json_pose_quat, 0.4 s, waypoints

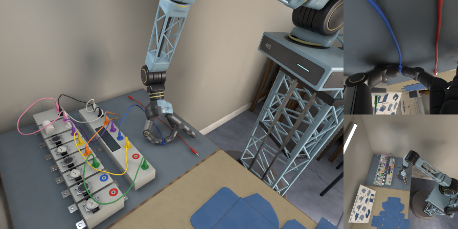R 612 89 9, -11 58 -81, -99 3 15, 5, tips 0 -16 158, 30 125 157, 0 12 161, -30 125 157. Base. Camera 756 662 612, -22 -76 -61, -97 21 9
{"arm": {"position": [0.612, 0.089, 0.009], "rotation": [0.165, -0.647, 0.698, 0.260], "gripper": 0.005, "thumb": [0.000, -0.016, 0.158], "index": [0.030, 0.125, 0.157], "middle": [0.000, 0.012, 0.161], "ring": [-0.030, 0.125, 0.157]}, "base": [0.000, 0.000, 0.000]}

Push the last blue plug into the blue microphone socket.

{"arm": {"position": [0.612, 0.089, 0.014], "rotation": [0.167, -0.649, 0.694, 0.264], "gripper": 0.000, "thumb": [0.000, -0.012, 0.156], "index": [0.030, 0.118, 0.163], "middle": [0.000, 0.003, 0.156], "ring": [-0.030, 0.120, 0.160]}, "base": [0.001, 0.000, 0.000]}
